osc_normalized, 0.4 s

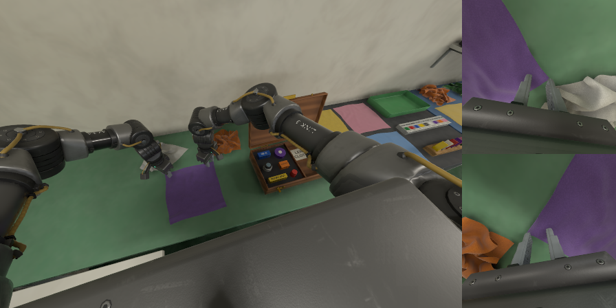R 548 -37 26, 0 0 -100, -70 71 0, 28. L 547 180 26, 0 0 -100, 72 70 0, 28. Base. Camera 119 -21 709, 54 -17 -83, -29 -96 0

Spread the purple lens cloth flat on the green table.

[-0.001, -0.030, -0.044, 0.000, 0.000, 0.000, 0.49, -0.007, 0.004, -0.048, 0.000, 0.001, 0.014, 0.49, 0.000, 0.000, 0.000]
